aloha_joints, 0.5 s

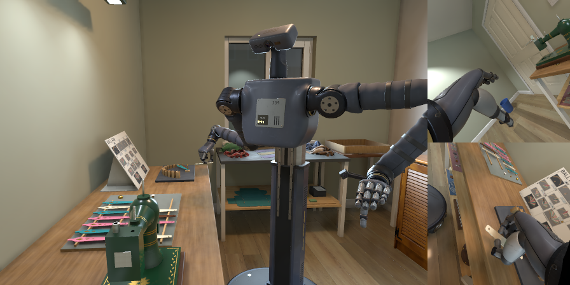R joints -47 0 105 88 83 -103 -90, -147 -533 71, -1 0 -100, 100 -7 -1, 6, tips 18 32 106, 18 61 108, 6 44 64, -10 42 58, -21 41 52. L joints -13 98 -66 132 -77 -77 145, 337 379 153, 72 0 -70, -70 -1 -72, 96, tips 15 12 123, 21 -106 124, 4 -106 125, -13 -107 122, -28 -104 102. Torso joints 710. Base. Camera 1126 480 459, -79 -60 -16, -60 80 -1
[-0.235, 1.714, -1.146, 2.309, -1.343, -1.351, 2.523, 1.00, 0.015, 0.012, 0.123, 0.021, -0.106, 0.124, 0.004, -0.106, 0.125, -0.013, -0.107, 0.122, -0.028, -0.104, 0.102, -0.813, -0.005, 1.839, 1.544, 1.444, -1.790, -1.578, 0.06, 0.018, 0.032, 0.106, 0.018, 0.061, 0.108, 0.006, 0.044, 0.064, -0.010, 0.042, 0.058, -0.021, 0.041, 0.052, 0.710, 0.000, 0.000, 0.000]

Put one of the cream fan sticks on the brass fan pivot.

[-0.235, 1.714, -1.146, 2.309, -1.343, -1.351, 2.523, 1.00, 0.015, 0.012, 0.123, 0.021, -0.106, 0.124, 0.004, -0.106, 0.125, -0.013, -0.107, 0.122, -0.028, -0.104, 0.102, -0.826, 0.332, 1.787, 1.195, 1.376, -1.681, -1.525, 0.00, 0.018, 0.035, 0.105, 0.019, 0.057, 0.106, 0.006, 0.045, 0.064, -0.010, 0.041, 0.058, -0.021, 0.041, 0.052, 0.710, 0.000, 0.000, 0.000]
